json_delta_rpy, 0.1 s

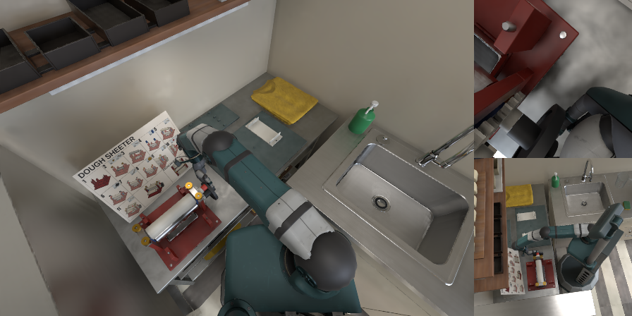R 382 290 68, -73 -64 -23, 16 16 -97, 13, tips 15 28 124, 15 65 125, 6 45 62. Base. Camera 10 173 917, 53 1 -85, 1 -100 0

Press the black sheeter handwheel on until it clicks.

{"arm": {"position": {"x": 1.0, "y": -1.6, "z": -0.2}, "grip": 0.00, "thumb": {"thumb_x": -0.6, "thumb_y": -3.7, "thumb_z": 2.6}, "index": {"index_x": -1.4, "index_y": 4.3, "index_z": 3.4}}}
